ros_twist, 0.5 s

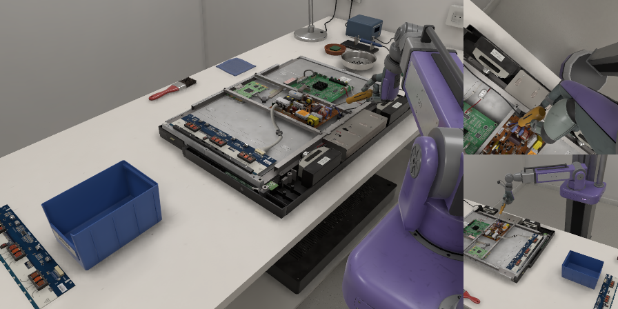R 469 -467 974, 81 -1 -59, -59 0 -81, 2, tips 16 31 121, 16 63 122, 7 32 70, -8 29 65, -17 31 57. Camera -45 626 1596, 57 -56 -59, -71 -70 -2

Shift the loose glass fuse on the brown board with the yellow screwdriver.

twist: {linear: {x: 0.003, y: -0.001, z: 0.001}, angular: {x: 0.00, y: 0.00, z: 0.00}}
gripper: {position: 0.000}
thumb: {thumb_x: 0.000, thumb_y: 0.000, thumb_z: 0.000}
index: {index_x: 0.000, index_y: 0.000, index_z: 0.000}
middle: {middle_x: 0.000, middle_y: 0.000, middle_z: 0.000}
ring: {ring_x: 0.000, ring_y: 0.000, ring_z: 0.000}
little: {little_x: 0.000, little_y: 0.000, little_z: 0.000}
